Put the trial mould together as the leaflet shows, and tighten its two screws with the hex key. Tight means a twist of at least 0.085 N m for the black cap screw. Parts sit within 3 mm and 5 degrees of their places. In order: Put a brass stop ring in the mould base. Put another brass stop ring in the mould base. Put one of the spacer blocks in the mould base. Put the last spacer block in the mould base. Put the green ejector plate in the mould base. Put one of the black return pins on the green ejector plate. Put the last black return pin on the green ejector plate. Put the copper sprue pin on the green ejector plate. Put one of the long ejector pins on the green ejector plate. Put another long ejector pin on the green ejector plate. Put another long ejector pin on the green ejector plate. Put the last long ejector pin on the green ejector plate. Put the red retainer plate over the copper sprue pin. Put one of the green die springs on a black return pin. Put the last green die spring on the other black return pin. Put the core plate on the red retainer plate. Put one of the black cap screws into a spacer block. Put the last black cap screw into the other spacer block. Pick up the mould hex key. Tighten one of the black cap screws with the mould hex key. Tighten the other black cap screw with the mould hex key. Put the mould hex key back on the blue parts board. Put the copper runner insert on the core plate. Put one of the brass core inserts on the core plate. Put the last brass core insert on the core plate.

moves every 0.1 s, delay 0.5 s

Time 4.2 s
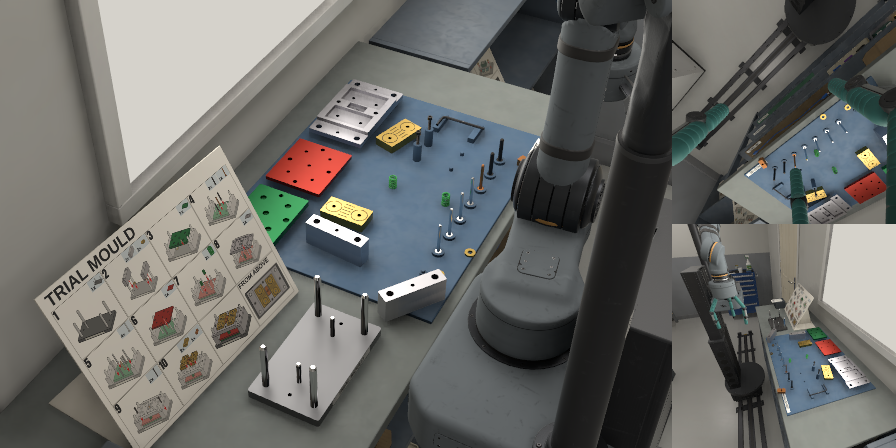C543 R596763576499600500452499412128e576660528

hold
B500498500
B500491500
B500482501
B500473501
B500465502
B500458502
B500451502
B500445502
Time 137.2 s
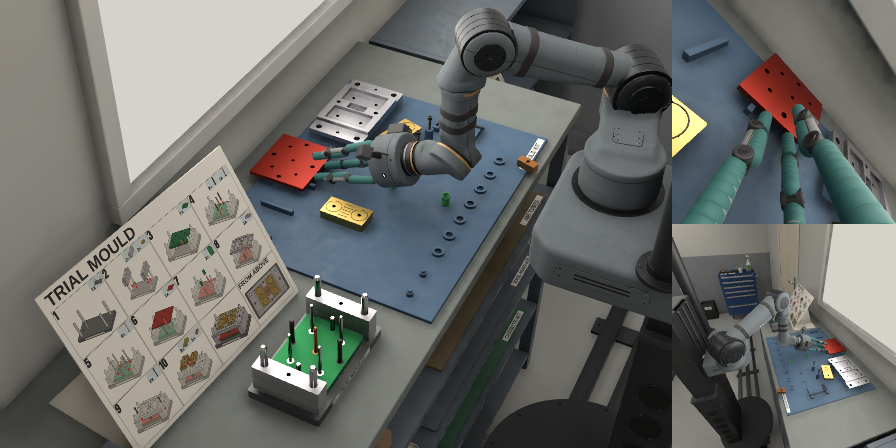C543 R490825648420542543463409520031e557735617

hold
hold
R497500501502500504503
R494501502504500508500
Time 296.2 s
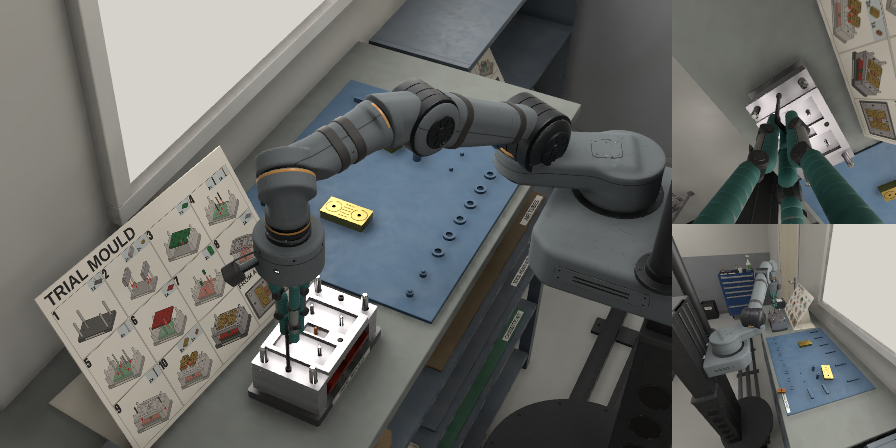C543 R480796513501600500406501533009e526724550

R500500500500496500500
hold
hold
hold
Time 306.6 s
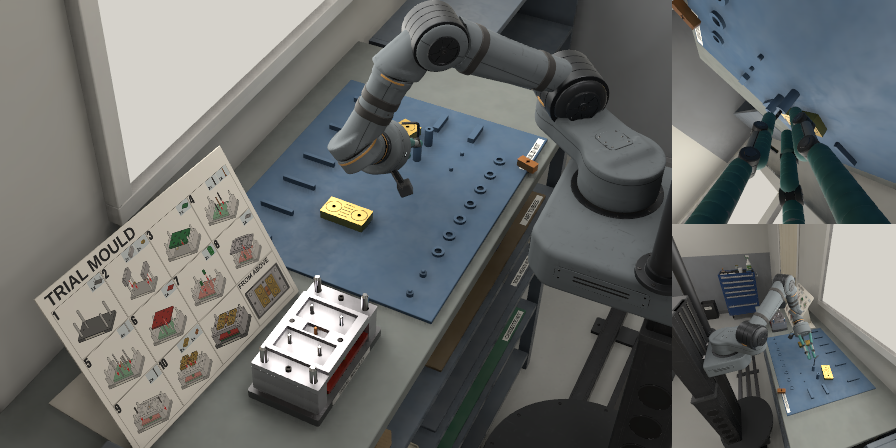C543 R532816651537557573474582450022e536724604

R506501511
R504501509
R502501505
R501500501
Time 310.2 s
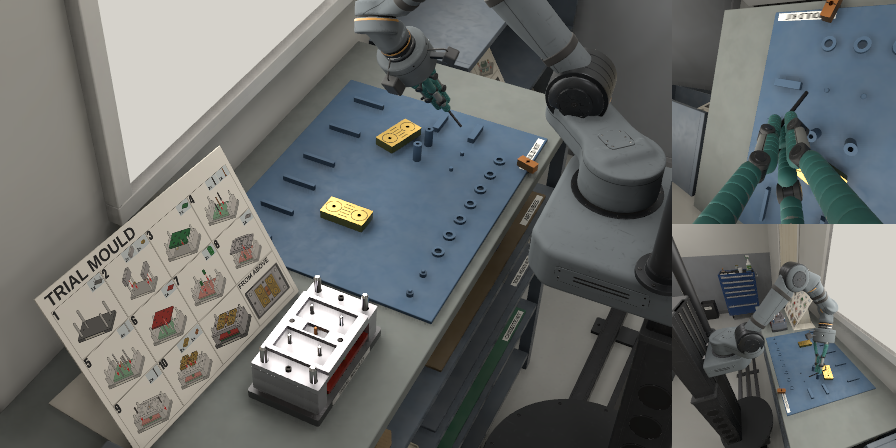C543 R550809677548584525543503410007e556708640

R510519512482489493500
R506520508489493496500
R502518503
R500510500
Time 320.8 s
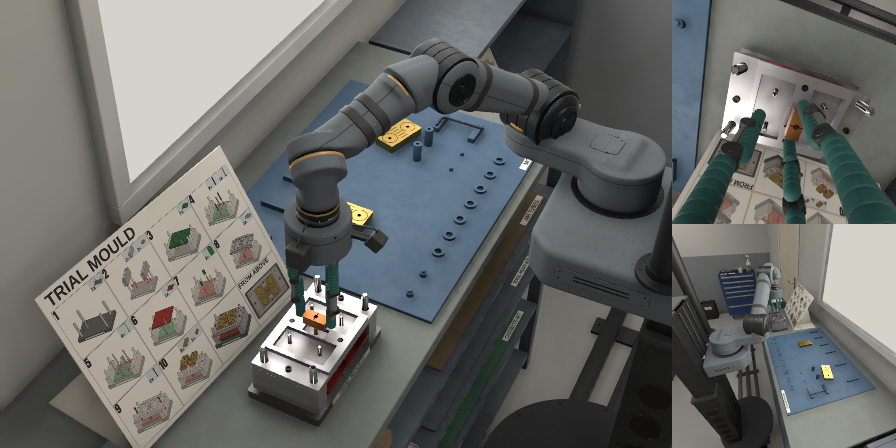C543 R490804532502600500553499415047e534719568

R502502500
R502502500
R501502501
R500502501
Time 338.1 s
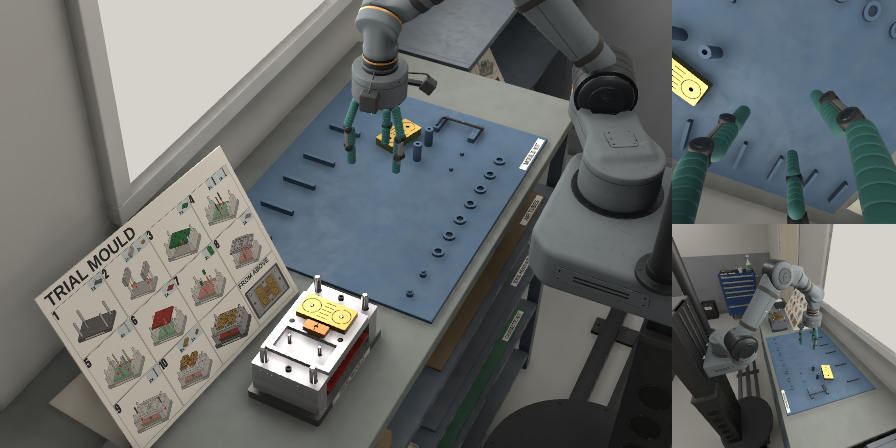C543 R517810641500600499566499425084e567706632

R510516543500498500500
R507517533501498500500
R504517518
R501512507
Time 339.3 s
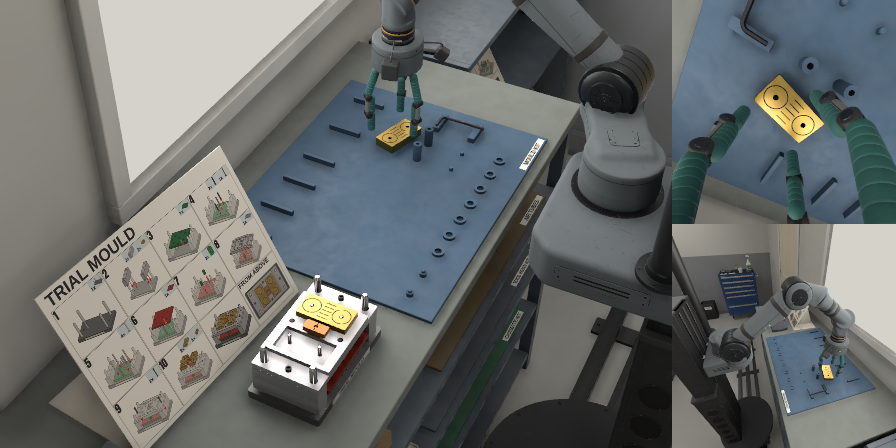C543 R526822679501600500571499429085e568716653

R500508500
R499504500
R500501500
hold
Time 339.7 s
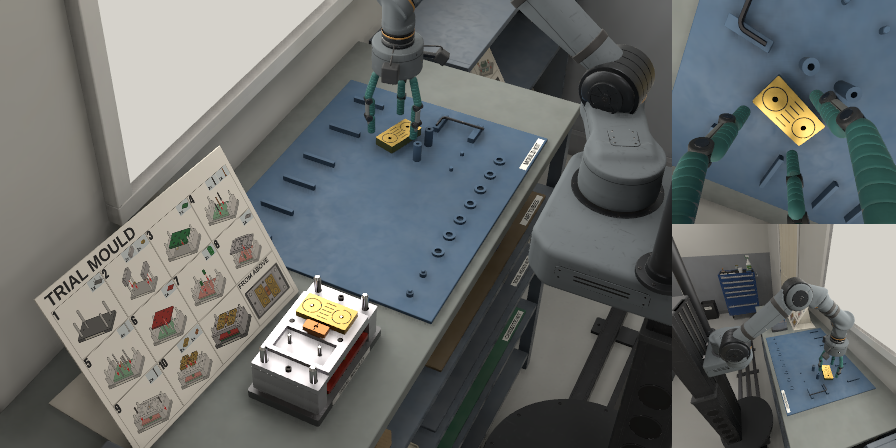C543 R526824679501600500571499429084e568717653

R500500500500500500467
hold
hold
hold
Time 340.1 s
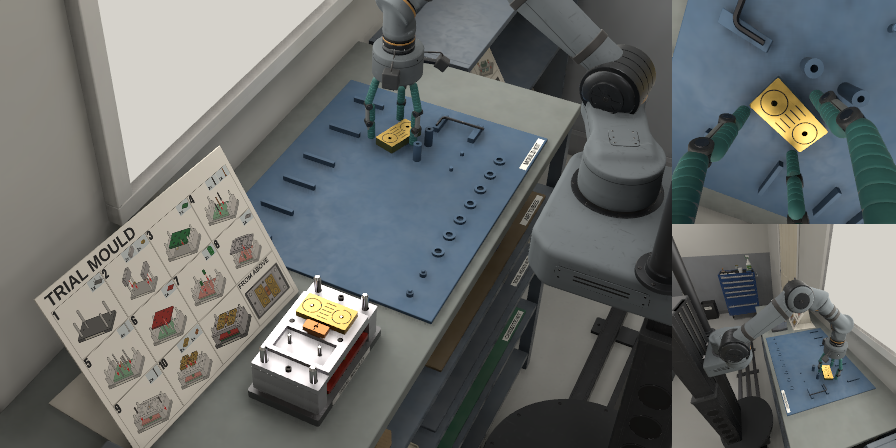C543 R526827679500600499571499429085e567718654

hold
hold
hold
hold
hold
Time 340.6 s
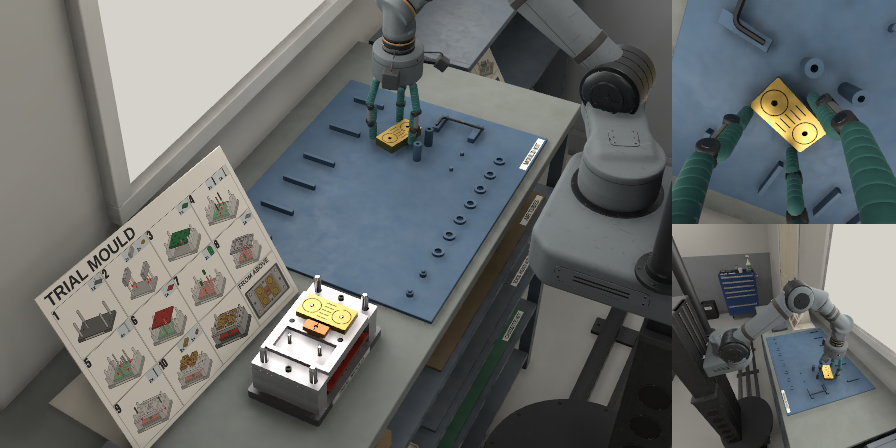C543 R526827679500600499571499429073e567719654

hold
R500492500
R500482499
R498470492500502500500
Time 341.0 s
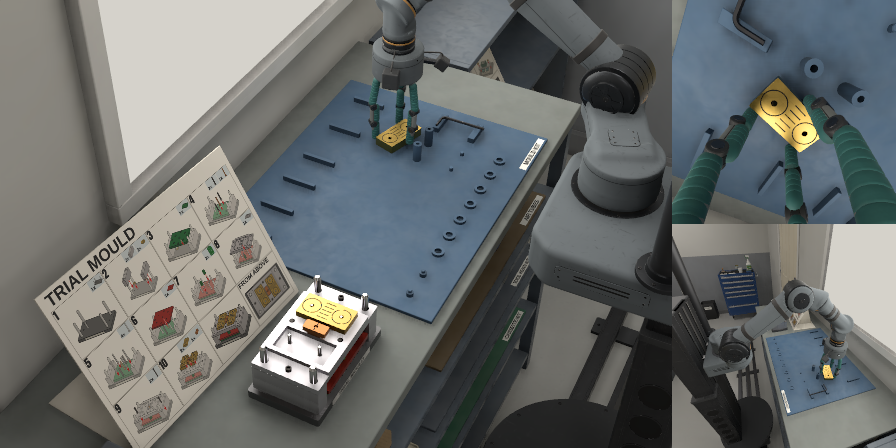C543 R526827679500600499571499429066e567719654

R496462481500505500500
R492468466500508500500e505484478
R488480455500510499500
R487488449500511499500
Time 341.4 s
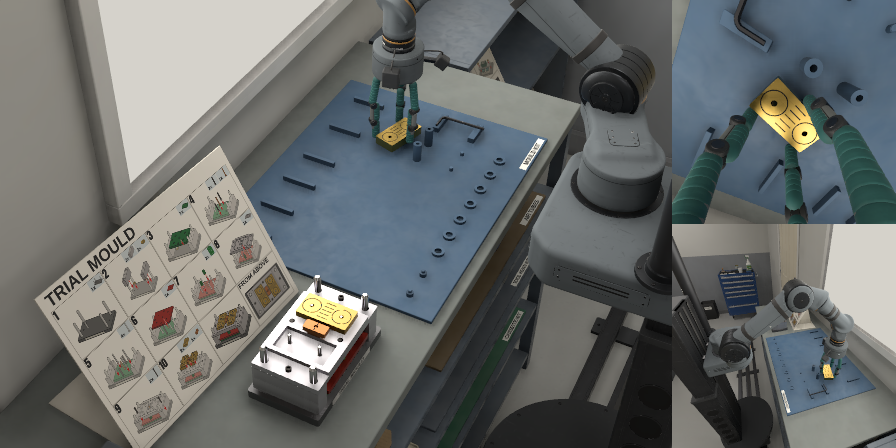C543 R526825679500600499571500429065e568718654

R486491448500512500500
R487491449499512500500
R488490449499512500500
R487490449499511500500
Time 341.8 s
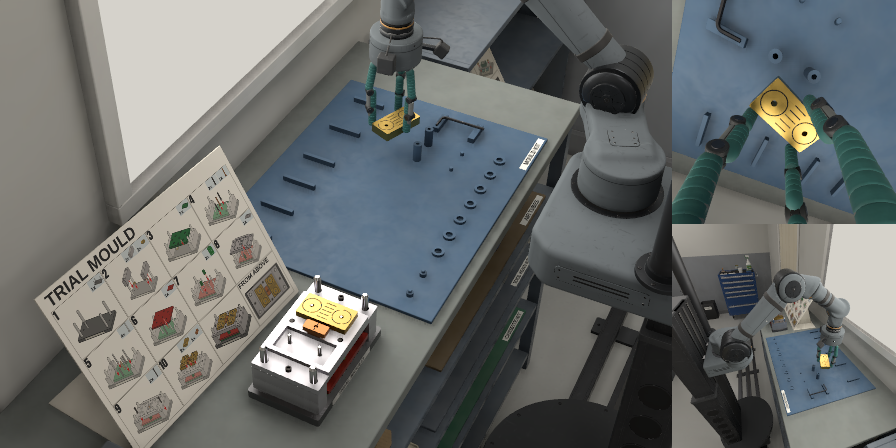C543 R523812666500600500562500422065e570709644

R487491448499511500500
R487491448499512500500
R487491449500512500500
R487490450499512500500
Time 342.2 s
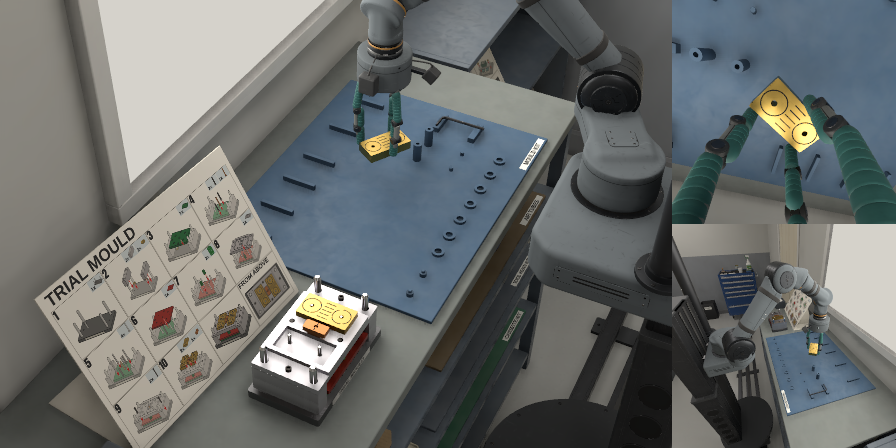C543 R518809646500600500549500413065e568706635

R487490449499512500500e489503477
R487491449499511500500e490505477
R488491449499511500500
R488491449499512501500
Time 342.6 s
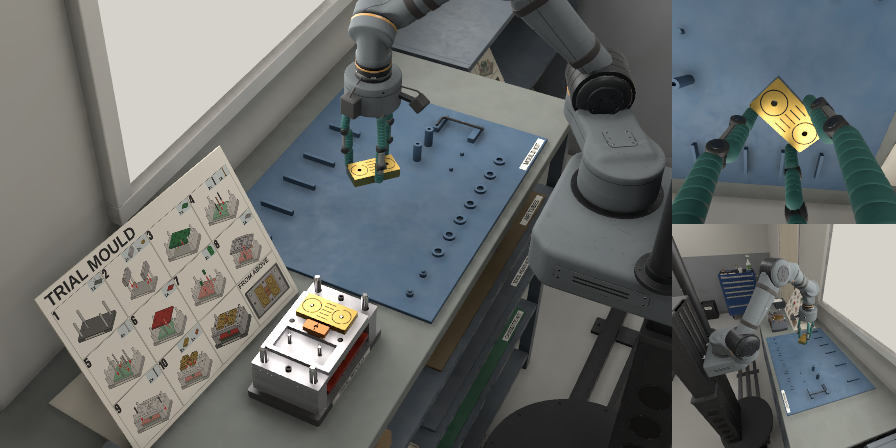C543 R511806623500600500532500405065e565704624

R487490449500512501500
R487490449500511500500
R487491449499511500500
R487492449499512501500
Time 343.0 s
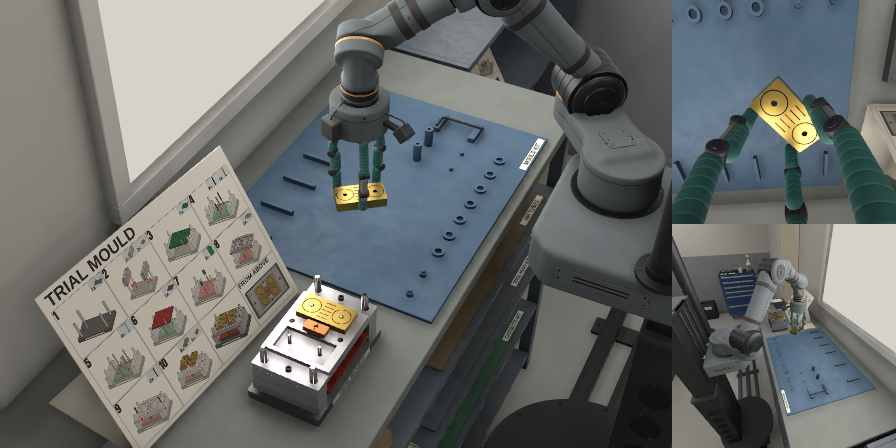C543 R505802601501600500514500401065e559705613

R487491449500512501500
R487490450500512501500
R487490449499512501500
R487491449499511501500
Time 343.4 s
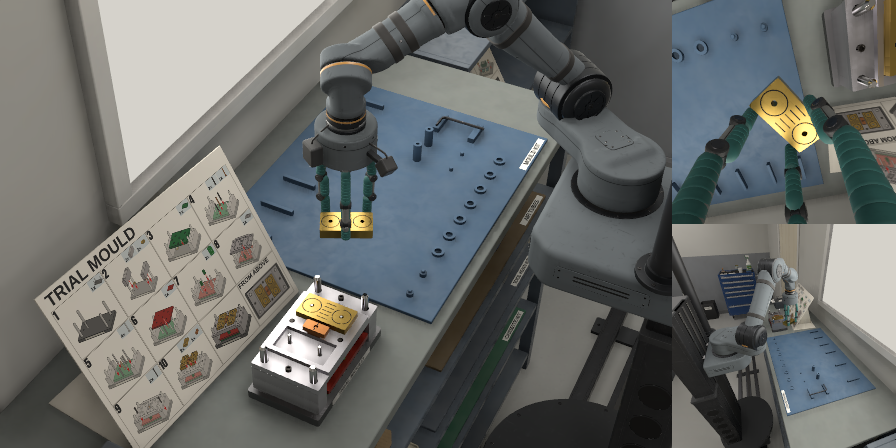C543 R500799578501600501496501400065e552707601

R487491449499511501500e482514464
R487492449500512501500
R487495452500511501500
R490509460499509501500
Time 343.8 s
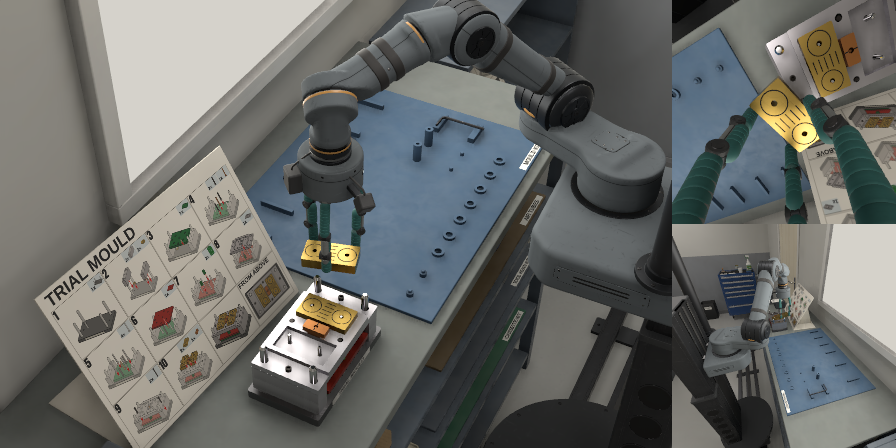C543 R493796555501600501477501403065e544710587

R493523473499506501500
R496524488
R498517497
R500507501499500501500
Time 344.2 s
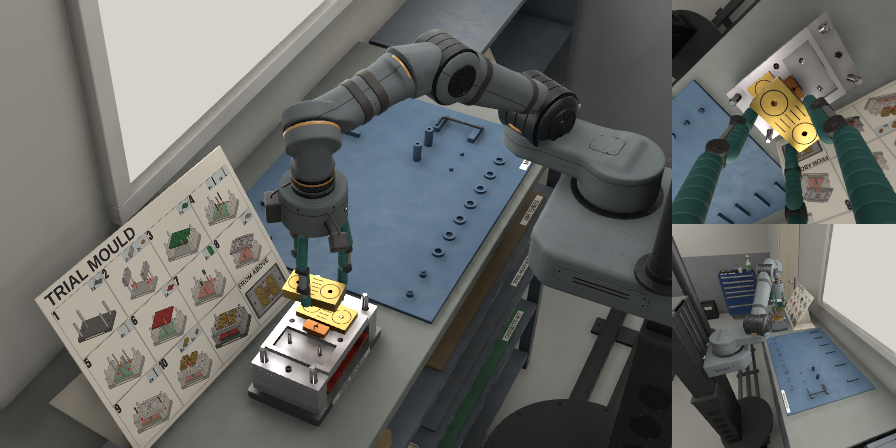C543 R488793533501600501460501409065e535716570

hold
hold
R501498500
hold
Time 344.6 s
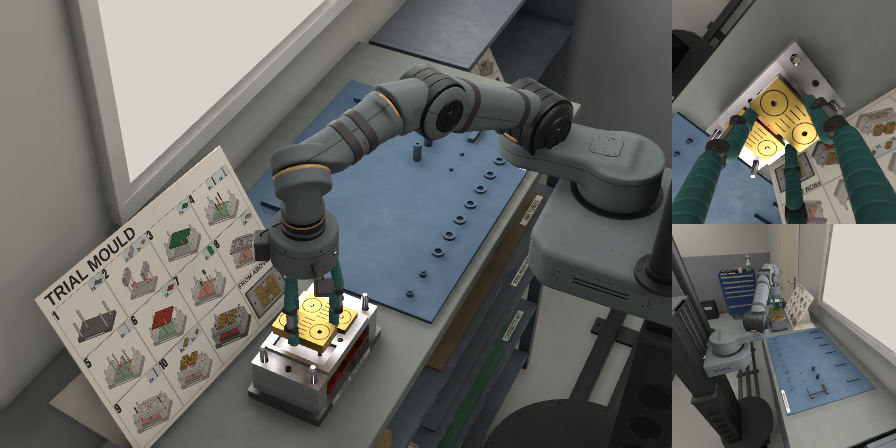C543 R484803523501600501453501412065e530725560

R501499500501500499500
R500500500
R499501500502500499500
R500501500502500498500
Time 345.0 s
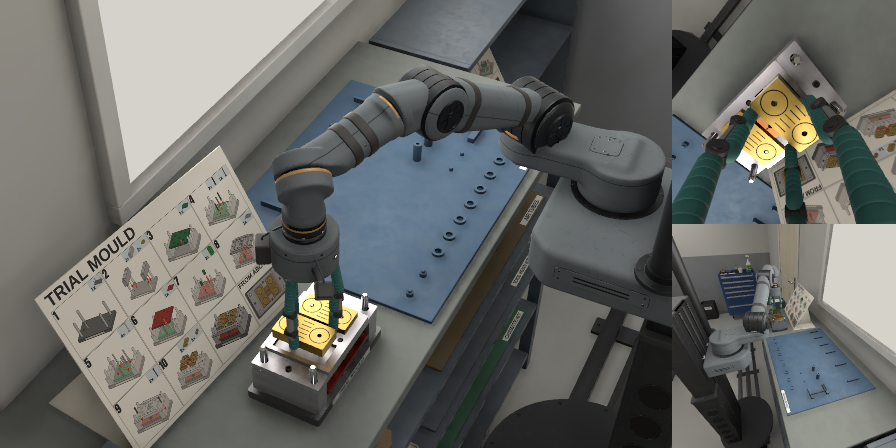C543 R485803523500600500453500412065e530725560

R500502500
R500503500
R501502501
R501501501
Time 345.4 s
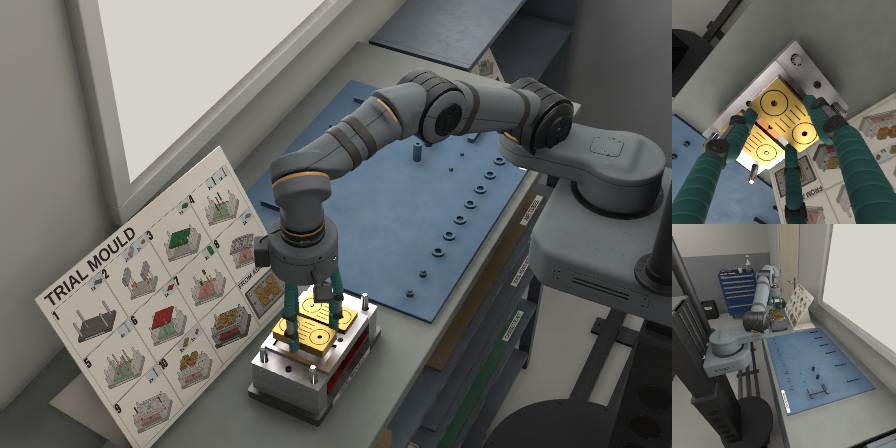C543 R484804523502600502453503412065e529725559

R501501501
R501501500
R502501500
R502501500
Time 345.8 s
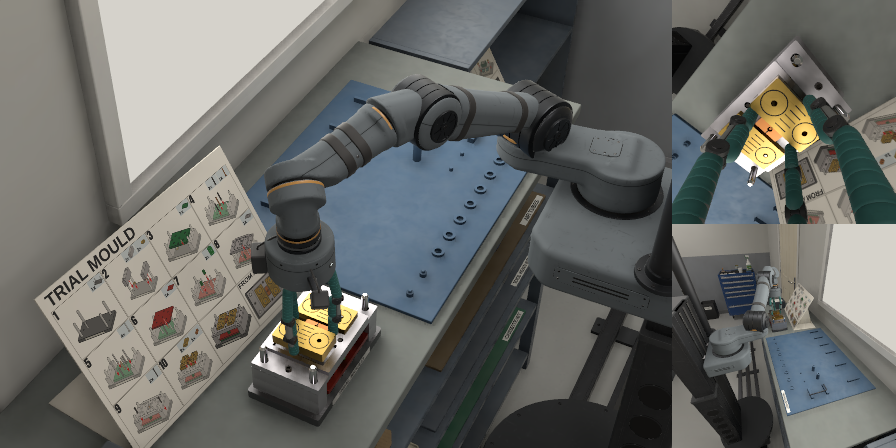C543 R485806523503600504453505412065e528727557

R501500500
R500499500
hold
R499500501
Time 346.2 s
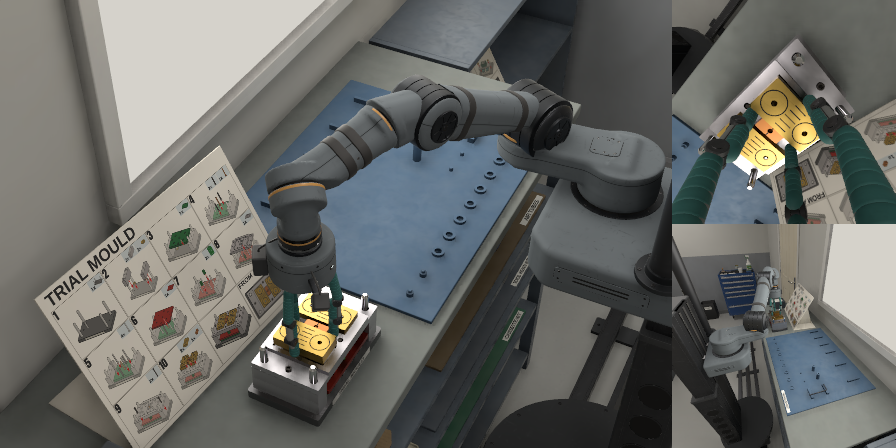C543 R485807523503600504453505412065e528727558

R498500501
R497500501
R498500500
R499500499
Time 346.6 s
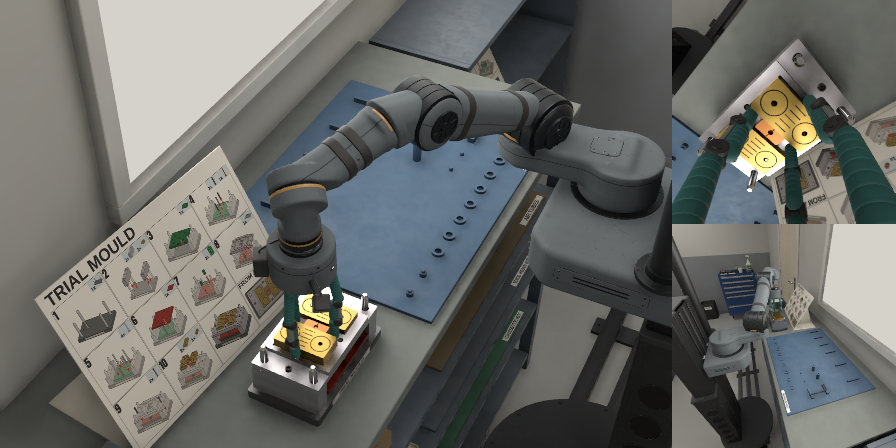C543 R485808523504600503453504412065e528728558

R498500498
hold
R499500498
R500498498500500501500
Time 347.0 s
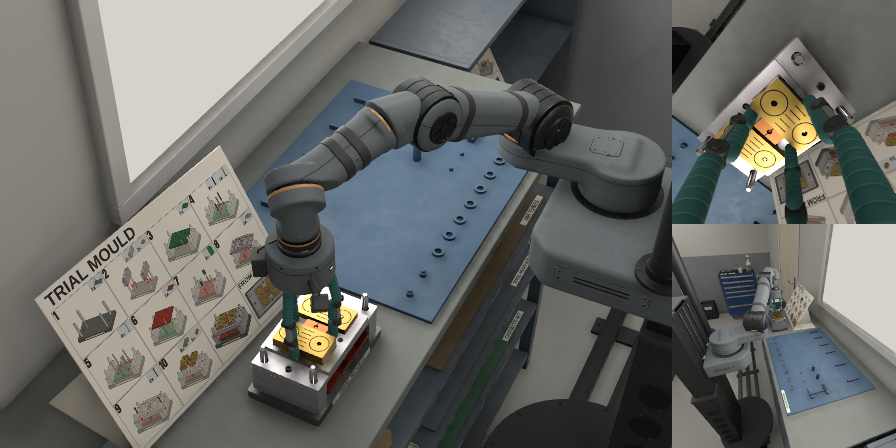C543 R484808523504600504453505412065e528728558

R500498499
R501498499
R501498500
R501498500
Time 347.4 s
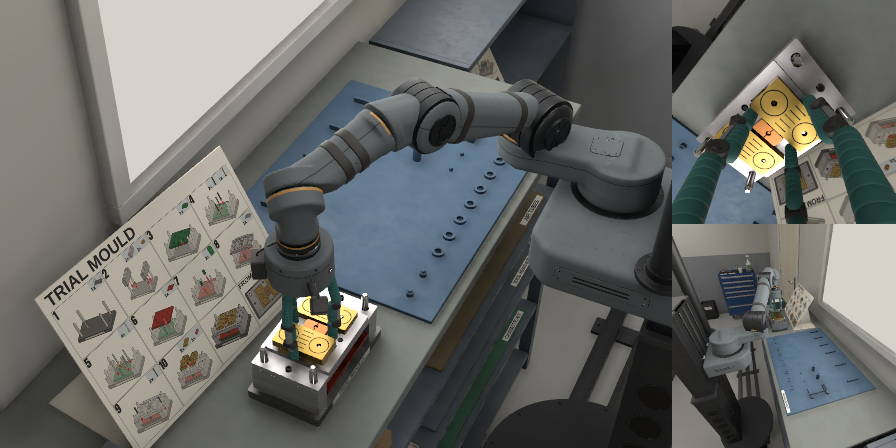C543 R484809523504600504453505412065e527729557

hold
hold
hold
hold
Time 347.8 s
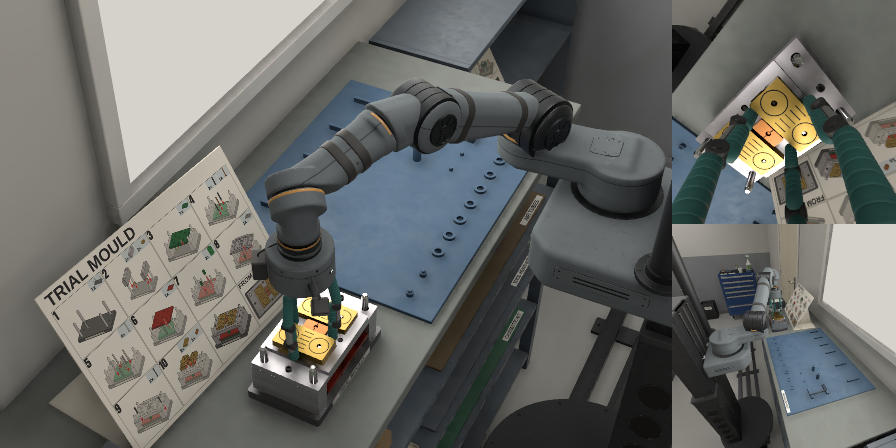C543 R484809523503600504453505412065e528728557

R501499500498500501500
R501499501497500503500
R501499501497500503500
R501500500498500502500
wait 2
R500502500500500500510
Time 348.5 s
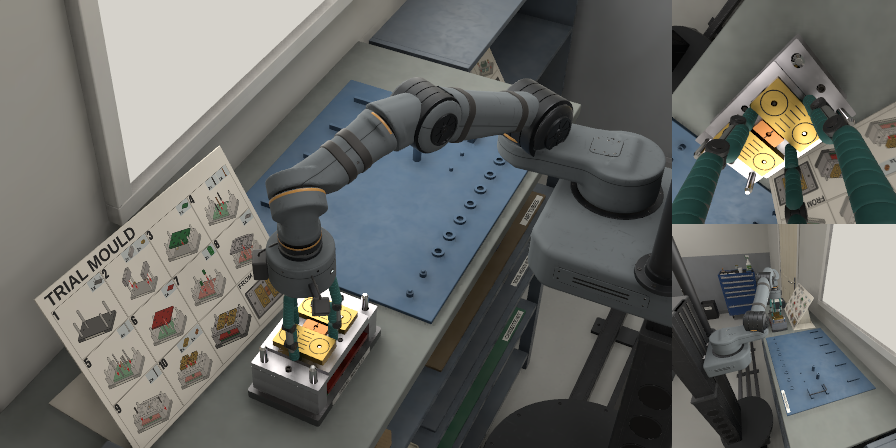C543 R485809523503600503453504412065e528728558

hold
hold
hold
R500499501
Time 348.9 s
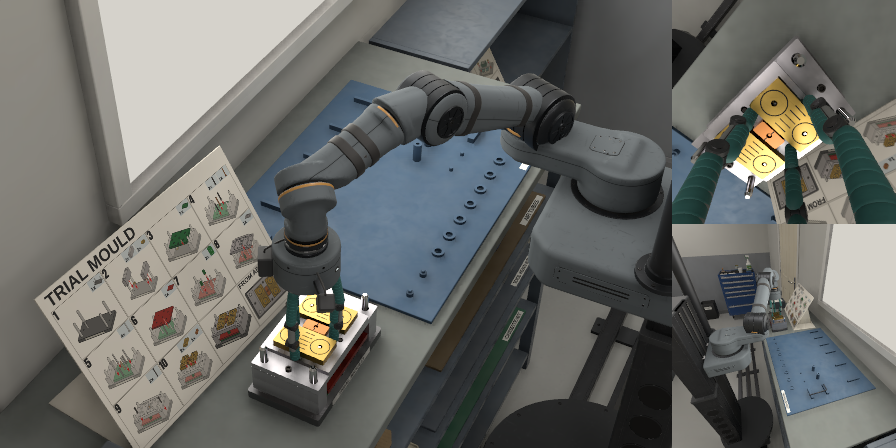C543 R485810523500600500453500412065e530728561

R500493501
R500485500
R501474499e502491500
R502464499
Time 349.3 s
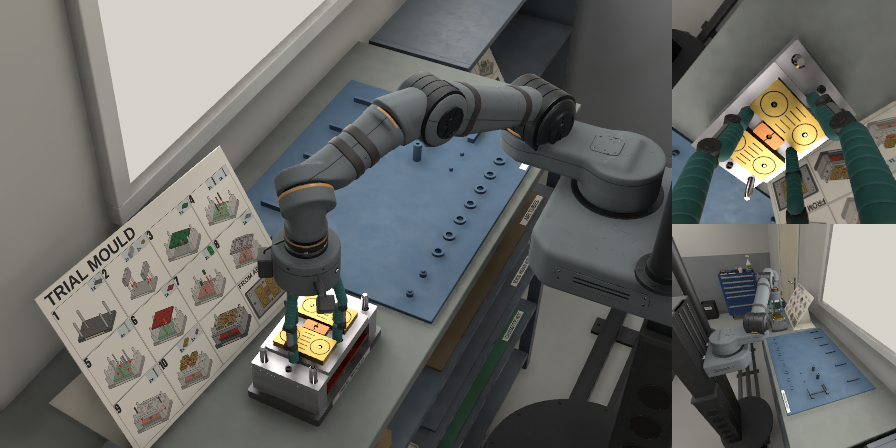C543 R485810523500600500453500412075e530728560

R505457498
R507454497
R508457496
R508462496
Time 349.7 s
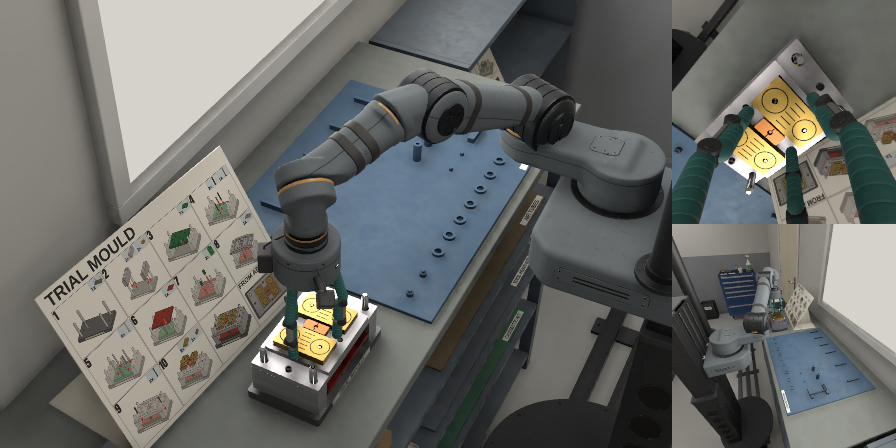C543 R485807523500600500453500412075e530726561

R506472497
R503483498
R501492499
hold
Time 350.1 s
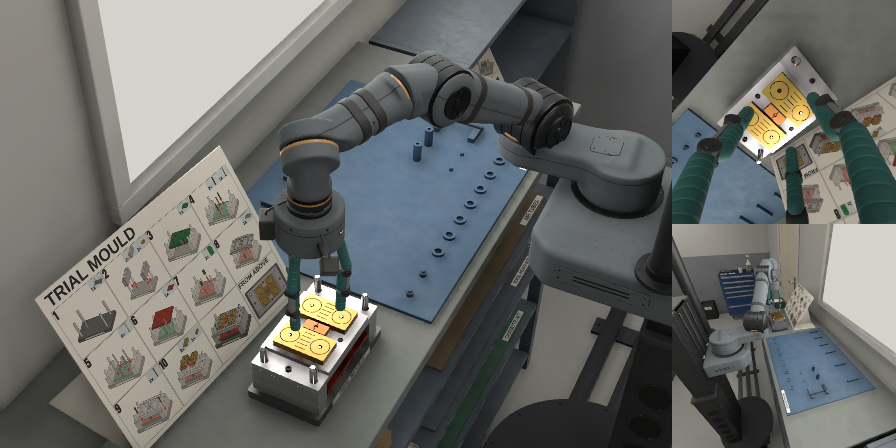C543 R487789522499600499453499412075e533718560

hold
hold
hold
hold
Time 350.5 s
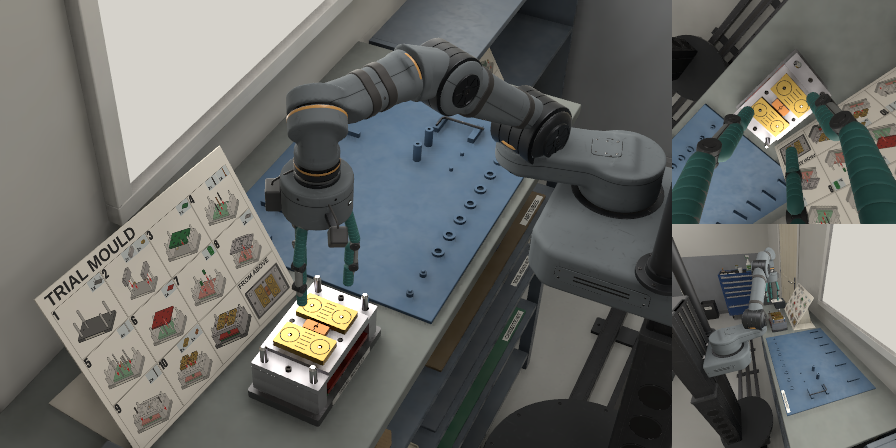C543 R489776521499600500453499412075e534712558

hold
hold
hold
hold
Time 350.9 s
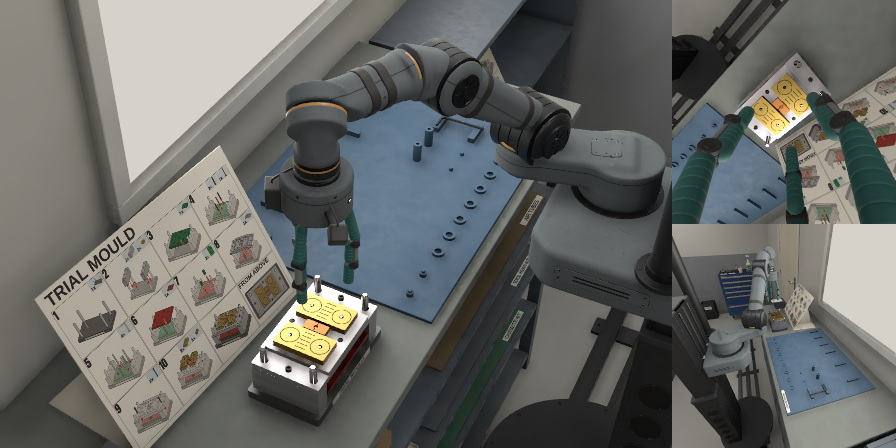C543 R489775521499600500453500412075e534712558

hold
hold
hold
hold
